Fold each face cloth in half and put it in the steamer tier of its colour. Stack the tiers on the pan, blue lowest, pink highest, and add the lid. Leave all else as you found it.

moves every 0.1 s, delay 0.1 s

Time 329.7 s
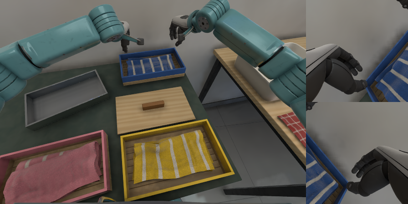C554 R526578390494595531462469587022t515528624i521565625m504566626e583553299 L472578379494595530498530405022t515472624i521435625m504435625e412548302 E500555

hold
R501500500501497499500t500497500i500503500m500503499 L499500500500502501500t500503500i500497500m500497500
R502500500502495498500m500503499 L498500499501504502500
R503501500503494498500m500502500 L497500498501506503500
R503501499503493498500 L497501498501507503500
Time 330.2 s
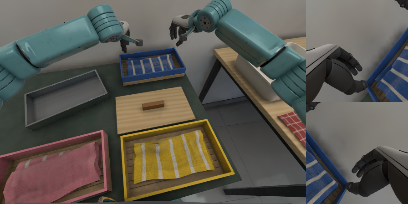C554 R526578390494595532457469585027t515526624i521568625m504568625e585553298 L471578379493595532493531405027t515474624i521433625m504432625e410548301 E500555

R504501499503492497500 L497501498502508504500e490496497
R504501499503492497500 L497502498502509504500
R504501500504491497500 L497501498502509504500
R504502500504490497500 L496501498502509505500
R504503500504490496500 L496502498502510505500
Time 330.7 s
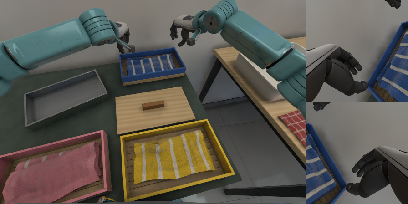C554 R528578390494593537443466575028t515525624i521568625m504568625e588553297 L469578378491593536476533409028t515475624i521432625m504432625e405547299 E500555

R504503499504490496500 L496503498502511505500
R504503499505489496500e507497497 L496503498502511505500
R504503500505489496500 L496503498503511506500
R504503500505488496500 L497503498503511506500
R504504500504488496500 L496504498502512506500
